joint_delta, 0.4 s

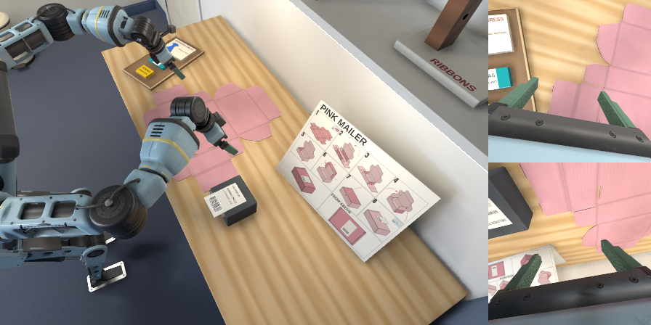R joints 124 34 -89 78 -108 73 -134, 707 -218 927, 47 0 -88, -2 100 0, 110. L joints 122 33 -91 75 -106 72 -135, 704 230 885, 40 1 -91, 1 -100 0, 110. Torso joints 348. Base. Camera 482 -763 1694, 26 48 -84, 88 -47 0

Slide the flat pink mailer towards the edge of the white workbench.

R459476483447481445488460 L469473495441490463477463
